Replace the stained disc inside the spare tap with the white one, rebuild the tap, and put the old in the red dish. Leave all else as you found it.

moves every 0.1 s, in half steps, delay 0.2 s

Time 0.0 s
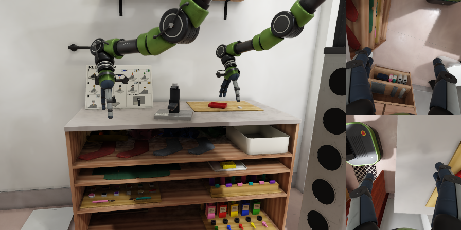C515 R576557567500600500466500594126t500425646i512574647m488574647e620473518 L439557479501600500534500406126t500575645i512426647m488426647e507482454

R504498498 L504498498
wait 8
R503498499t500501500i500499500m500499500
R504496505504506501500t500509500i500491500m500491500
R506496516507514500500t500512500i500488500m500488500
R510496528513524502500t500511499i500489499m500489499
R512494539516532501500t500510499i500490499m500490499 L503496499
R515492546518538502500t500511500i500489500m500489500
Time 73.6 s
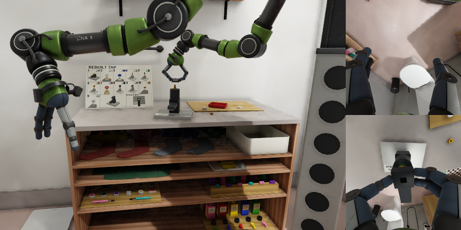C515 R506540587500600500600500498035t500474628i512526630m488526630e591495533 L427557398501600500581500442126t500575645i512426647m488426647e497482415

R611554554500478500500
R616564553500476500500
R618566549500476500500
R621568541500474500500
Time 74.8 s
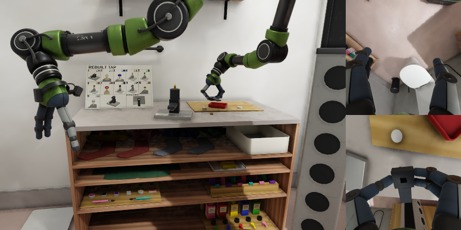C515 R564571602499600500592501538035t500474628i512526630m488526630e612500529 L428557398500600500581500442126t500575645i512426647m488426647e497482415

R594564485501482498500
R563560489500488500500
R535554494
R516542498
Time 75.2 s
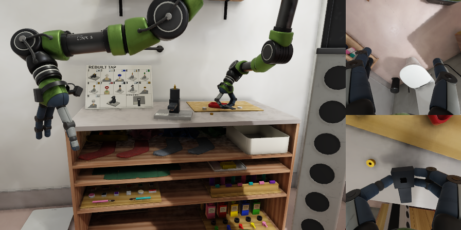C515 R580582599499600500588500548035t500474628i512526630m488526630e615501527 L428557398500600500581500442126t500575645i512426647m488426647e497482415

R506532499t500505498i500495498m500495498
R503518499t500502500i500498500m500498500
R501508498t500499500i500501500m500501500
R500502500t500498500i500502500m500502500
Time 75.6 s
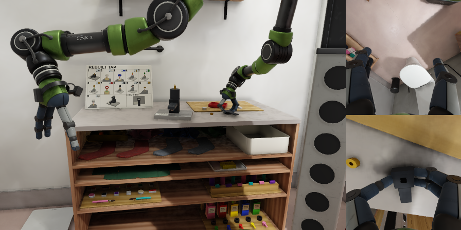C515 R582588599500600500587500549036t500473629i512526630m488526630e615500529 L428557398500600500581500442126t500575645i512426647m488426647e497482415

Rt500497500i500504500m500504500
Rt500497500i500504500m500504500
hold
Rt500498500
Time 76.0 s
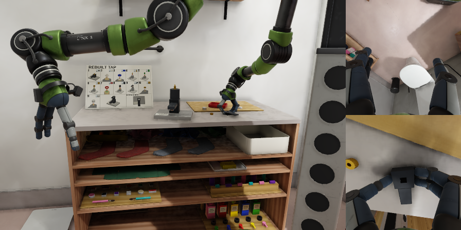C515 R582589599500600500587500549042t500470629i512529631m488530631e615500530 L428557398500600500581500442126t500575645i512426647m488426647e497482415

Ri500501500
R503492499
R503480499
R497456501
R487430501500504500500
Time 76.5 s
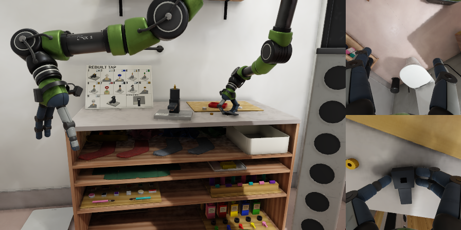C515 R582588599500600500587500549046t500468629i512531631m488531631e615500529 L428557398500600500581500442126t500575645i512426647m488426647e497482415

R463412505500510500500t500494506i500505506m500505506
R434408509500516500500
R406412515500522500500t500496505
R389422516500528500500
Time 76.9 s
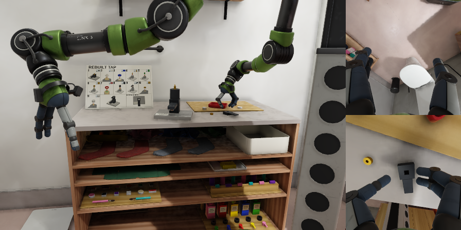C515 R576575600500600500589500545055t500463634i512535635m488535635e615501526 L428557398500600500581500442126t500575645i512426647m488426647e497482415

R379428516499530502500
R375432511499532502500
R375434504499532502500
R376432495501532503500
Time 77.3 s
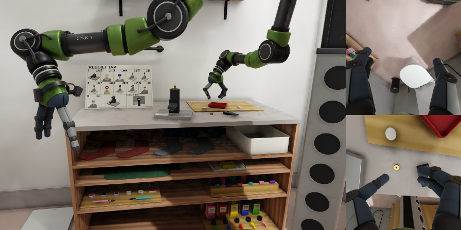C515 R557563602501600500596499530057t500462635i512536636m488536636e610500530 L428557398500600500581500442126t500575645i512426647m488426647e497482415

R378432485501532503500
R381432474501532503500
R382432465502532501500
R385434456500530500500
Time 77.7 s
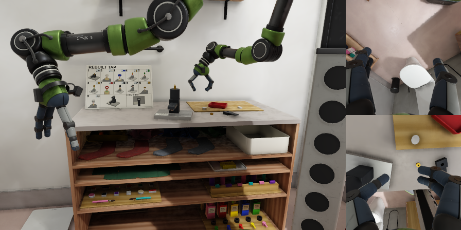C515 R536551601500600500599500511056t500462635i512536636m488536636e604498532 L428557398500600500581500442126t500575645i512426647m488426647e497482415

R387438450500530500500
R389444446499530502500
R398462447501528503500
R411488453501526503500
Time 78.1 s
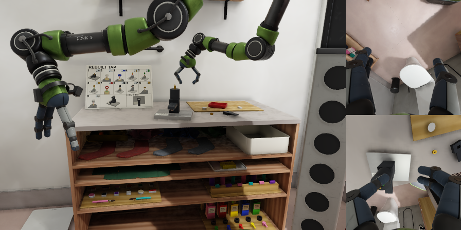C515 R514540592501600500600499492056t500462635i512536636m488536636e596497533 L428557398500600500581500442126t500575645i512426647m488426647e497482415

R437512465499518502500
R464528481
R488528492500504500500
hold
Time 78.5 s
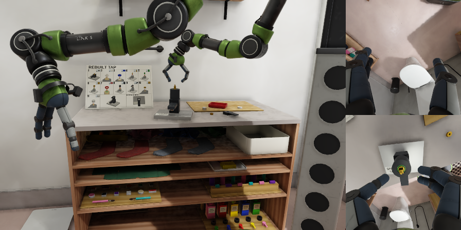C515 R504541586500600500598500482056t500462635i512536636m488536636e590495532 L427557398500600500581500442126t500575645i512426647m488426647e497482415

R503508499
hold
hold
hold
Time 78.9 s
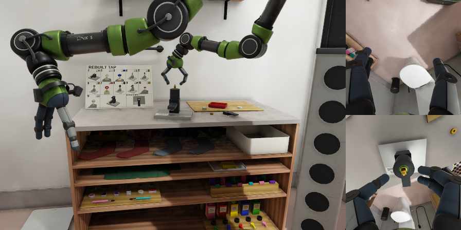C515 R503544586500600500598500481056t500462635i512536636m488536636e590495532 L428557398500600500581500442126t500575645i512426647m488426647e497482415

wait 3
R503508502
R503518502
R504532501
R504544501
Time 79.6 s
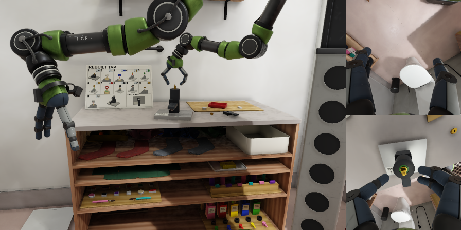C515 R503544586500600500598500481056t500462635i512536636m488536636e590495532 L428557398500600500581500442126t500575645i512426647m488426647e497482415

R504546501
R504544501
R502532501
R503524499t500504494i500496494m500496494
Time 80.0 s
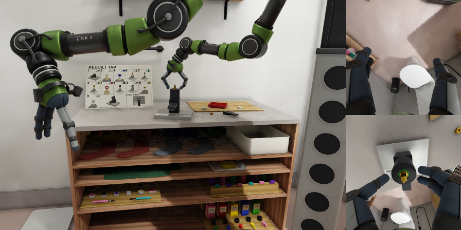C515 R504552586500600500598500481056t500462635i512536636m488536636e591495532 L428557398500600500581500442126t500575645i512426647m488426647e497482415

Rt500505494i500495494m500495494
R503506499t500505495i500496495m500496495
Rt500500501i500496498m500501500
Rt500503500i500498500m500498500
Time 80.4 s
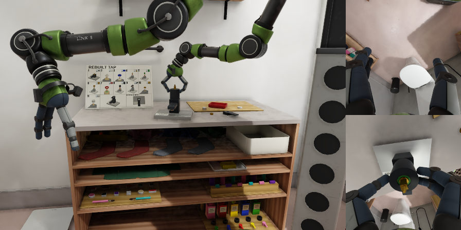C515 R504556586500600500598500481049t500466630i512532631m488532631e591495532 L428557398500600500581500442126t500575645i512426647m488426647e497482415

Rt500507498i500496500m500495499
Rt500511496i500494499m500493498
R503492502
R503482502m500493498
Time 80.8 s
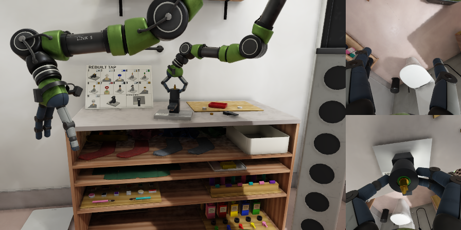C515 R503556586500600500598500481047t500467631i512531631m488532631e591495532 L428557398500600500581500442126t500575645i512426647m488426647e497482415

R502466501t500508497
R503452499
R503438499
R503428499
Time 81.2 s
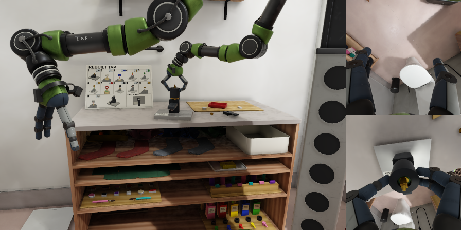C515 R503553586500600500598500481047t500468630i512531631m488532631e591495532 L428557398500600500581500442126t500575645i512426647m488426647e497482415

R503424499
R503426499
R503438499
R503452502
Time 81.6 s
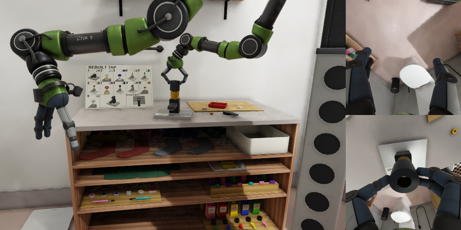C515 R503541586500600500598500481046t500468630i512531631m488532631e590495532 L428557398500600500581500442126t500575645i512426647m488426647e497482415

R503472502
hold
hold
hold
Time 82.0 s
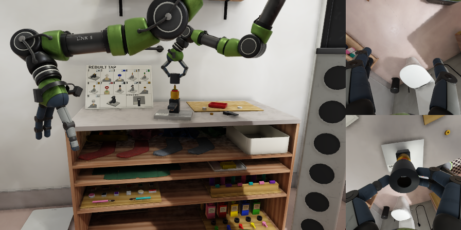C515 R503534586500600500598500481046t500468630i512531631m488532631e589495533 L428557398500600500581500442126t500575645i512426647m488426647e497482415

R507488504
R512482510
R530494534
R548518558
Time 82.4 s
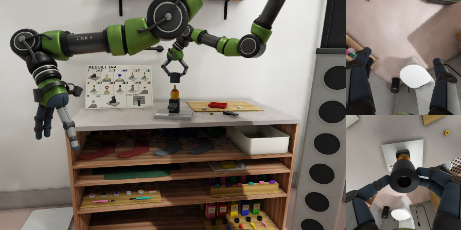C515 R504532587500600500598500481046t500468630i512531631m488532631e589494533 L428557398500600500581500442126t500575645i512426647m488426647e497482415

R566546577
R576562588
R578570592501500498500
R579572595
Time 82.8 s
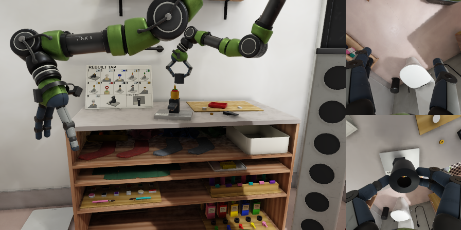C515 R514540600500600500598500481046t500468630i512531631m488532631e593495536 L428557398500600500581500442126t500575645i512426647m488426647e497482415

R577572594
R580574593501500498500
R578574592
R576574591
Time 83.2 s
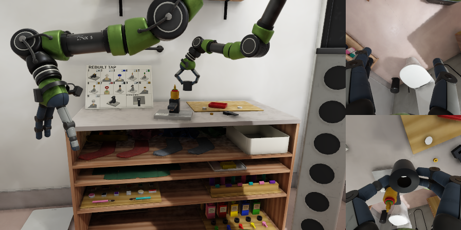C515 R527552616502600500598498482046t500468630i512531631m488532631e595493542 L428557398500600500581500442126t500575645i512426647m488426647e497482415

R572572583
R565570576501500498500
R553570561
R540570545
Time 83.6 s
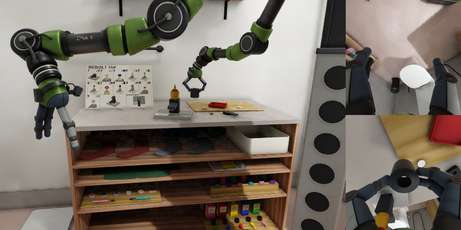C515 R537563628502600500598498482046t500468630i512531631m488532631e596490552 L428557398500600500581500442126t500575645i512426647m488426647e497482415

R524566525
R514556512
R505542503
R503528499t500506498i500495498m500494498
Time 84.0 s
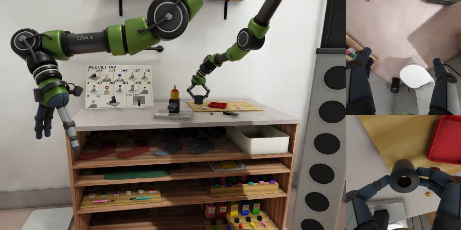C515 R542576635503600500598497482046t500468630i512531631m488532631e594484560 L428557398500600500581500442126t500575645i512426647m488426647e497482415

R501516498t500502500i500498500m500498500
Rt500499500i500501501m500501501
R501502498t500498501i500502504m500502504
Rt500497502i500503505m500503505
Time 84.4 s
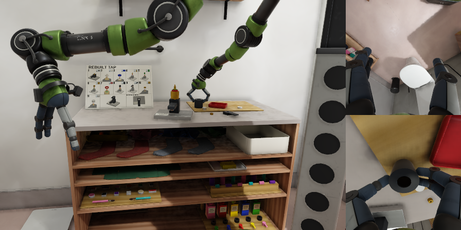C515 R542579635503600500598498481048t500467630i512532632m488533632e593482563 L428557398500600500581500442126t500575645i512426647m488426647e497482415

Rt500496505i500504507m500504507
Rt500495506i500503503m500502503
Rt500497504m500501501
Rt500499502
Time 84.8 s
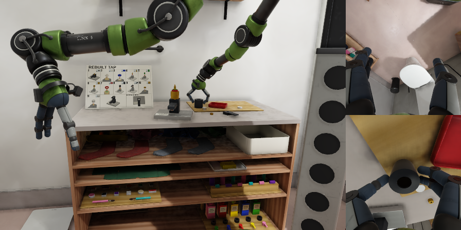C515 R542579635503600500598497482058t500462635i512537638m488538638e593481563 L428557398500600500581500442126t500575645i512426647m488426647e497482415

hold
hold
R502496497
hold
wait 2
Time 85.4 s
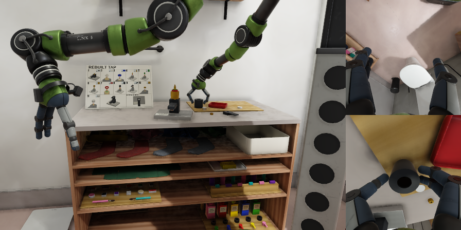C515 R542579635503600500598497481059t500461637i512537638m488537638e593482563 L428557398500600500581500442126t500575645i512426647m488426647e497482415

R502488497
R502472497
R501446496
R495422489500502500500t500504494i500496494m500496494
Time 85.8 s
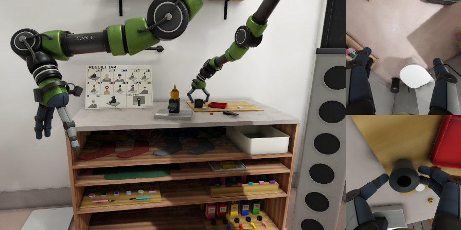C515 R542578634503600500598497482059t500461637i512537638m488537638e594483561 L428557398500600500581500442126t500575645i512426647m488426647e497482415

R479410470500504500500t500503500i500499500m500498500
R461410446500506500500t500506498i500496499m500496499
R444420425499508502500t500501500i500500499m500500499
R433430413499510502500t500504498i500497498m500497498
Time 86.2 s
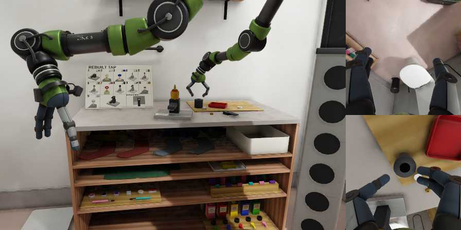C515 R539564630502600500598498480053t500465635i512535636m488535636e596489553 L428557398500600500581500442126t500575645i512426647m488426647e497482415

R429438408499512502500t500507497i500495498m500495498
R426442406501512503500t500500496i500499496m500499496
R426444406501512503500t500499499i500500499m500500499
R426446406499512502500t500496498i500502498m500502498
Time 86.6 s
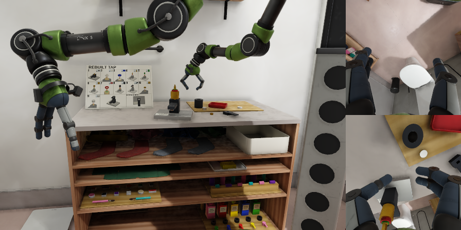C515 R527553616502600500596498474043t500470632i512530633m488530633e596494542 L428557398500600500581500442126t500575645i512426647m488426647e497482415

R426448406499512502500t500498499
R426448406499510502500
R429454408499510502500
R435466414499510502500
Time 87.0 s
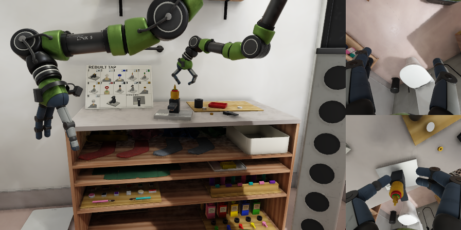C515 R514544600501600500595499467048t500467630i512532631m488532631e594495535 L428557398500600500581500442126t500575645i512426647m488426647e497482415

R449496433499508502500
R464524452499506502500
R482540473
R493538488
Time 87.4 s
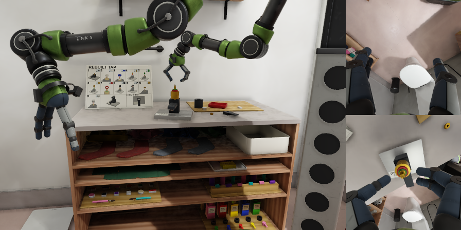C515 R504542588500600500593500463049t500467630i512532631m488532631e591496531 L427557398500600500581500442126t500575645i512426647m488426647e497482415

R502524497
R503512499
hold
hold
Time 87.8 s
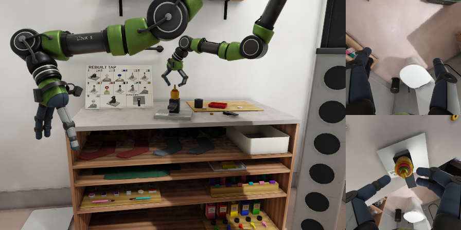C515 R503547586500600500593500462049t500467630i512532631m488532631e591496530 L428557398500600500581500442126t500575645i512426647m488426647e497482415

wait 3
R503498502
R504498505
hold
hold
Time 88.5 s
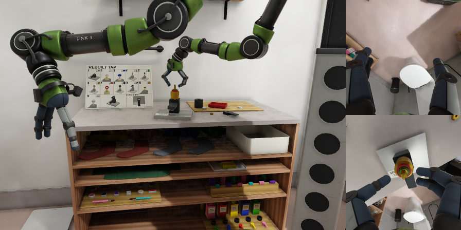C515 R503547586500600500593500462049t500467630i512532631m488532631e591496530 L428557398500600500581500442126t500575645i512426647m488426647e497482415

hold
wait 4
R503508499
R503516499
R503530499
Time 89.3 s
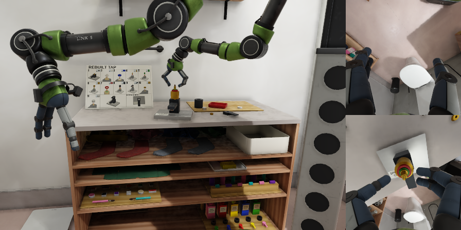C515 R503548586500600500593500462049t500467630i512532631m488532631e591496530 L428557398500600500581500442126t500575645i512426647m488426647e497482415

R503540499
R504544498
R503538499
R503528499
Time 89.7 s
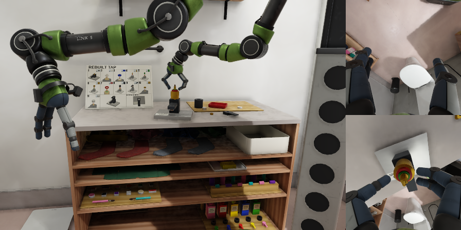C515 R503555586500600500593500462049t500467630i512532631m488532631e591496530 L428557398500600500581500442126t500575645i512426647m488426647e497482415

R503520499t500504499i500496499m500496499
R503512499t500505499i500495499m500495499
Ri500495500
Rt500503499i500498499
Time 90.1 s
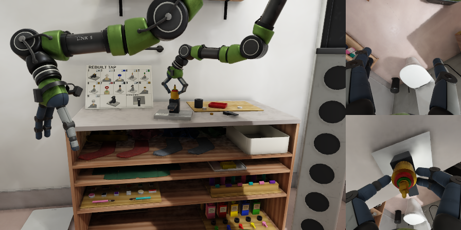C515 R503558586500600500593500462043t500469629i512530630m488530631e591496530 L428557398500600500581500442126t500575645i512426647m488426647e497482415

R503502502500498500500t500511495i500493497m500492497
R502502501500488500500t500519490i500487495m500487495
R502500501500478500500t500519489i500486494m500486494
R503498499502466501500t500518491i500485495
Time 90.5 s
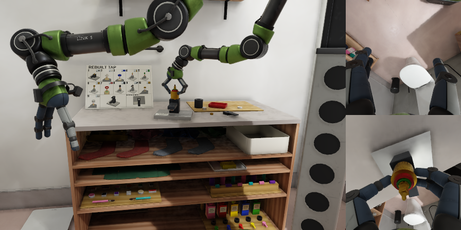C515 R503558586500600500593500464038t500473628i512528629m488527630e591496530 L428557398500600500581500442126t500575645i512426647m488426647e497482415

R504498501501456503500t500516492i500486495m500486495
R504498501501448503500t500516493i500486496m500487496
R504498501499442502500t500515494i500487496
R503498499499436502500m500488496
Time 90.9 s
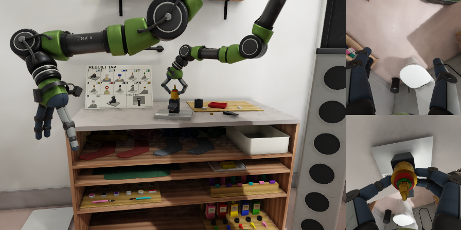C515 R503558586500600500599500484037t500473628i512528630m488527630e590495532 L427557398500600500581500442126t500575645i512426647m488426647e497482415

R502500501499432502500t500515494i500488496
R502500501501430503500t500514494m500489496
R503500499501430503500i500489496
R503500499499420502500t500513494
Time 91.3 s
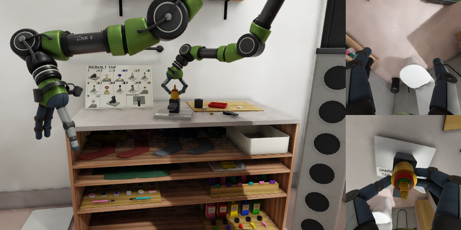C515 R503558586501600500598499521038t500473628i512527630m488527630e588493536 L428557398500600500581500442126t500575645i512426647m488426647e497482415

R503500499499410502500m500490496
R504500501499400502500
R504500501499396502500
R503500502497396501500
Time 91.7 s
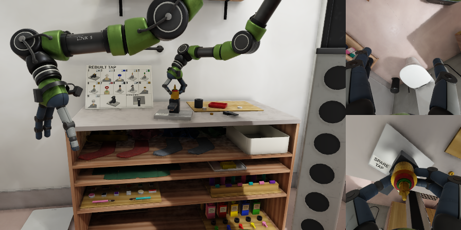C515 R504558586500600501571499571038t500472628i512527630m488527630e582489542 L428557398500600500581500442126t500575645i512426647m488426647e497482415

R503500502498398499500
R503500499498408499500
R503500499497424501500t500510497i500492498m500492498
R502500501497452501500t500503499i500497499m500497499
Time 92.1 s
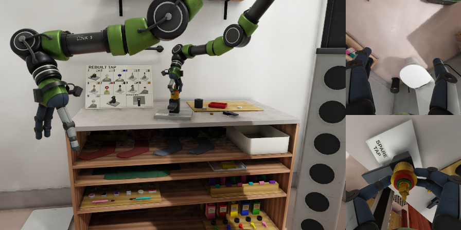C515 R504558586500600501528499596038t500472628i512527630m488527630e573481549 L428557398500600500581500442126t500575645i512426647m488426647e497482415

R502500501498478499500t500499500i500501500m500501500
Rt500498500i500502500m500502500
Rt500497500i500504500m500504500
Ri500503501
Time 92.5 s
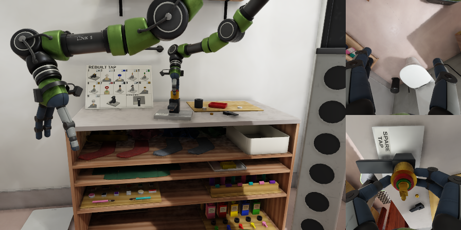C515 R504558586500600500507500600042t500470629i512529630m488529630e569476552 L428557398500600500581500442126t500575645i512426647m488426647e497482415

hold
R506498499t500499501m500501501
Rt500499501m500501501
Rt500499501i500501500
Rt500499501i500501501
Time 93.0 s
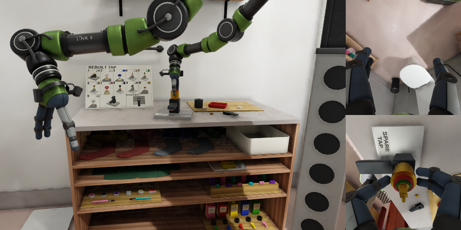C515 R503558586501600500508500600046t500468629i512531631m488531630e569476551 L428557398500600500581500442126t500575645i512426647m488426647e497482415

hold
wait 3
R503498499502542501500
R503498499502584501500
R504498498502616501500
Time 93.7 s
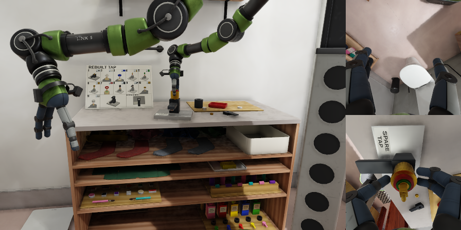C515 R503558586500600500512500599048t500466630i512532631m488532631e570477551 L427557398500600500581500442126t500575645i512426647m488426647e497482415

R504496498499626502500
R504496498499630502500
R503498499499630502500
R503498499501630503500
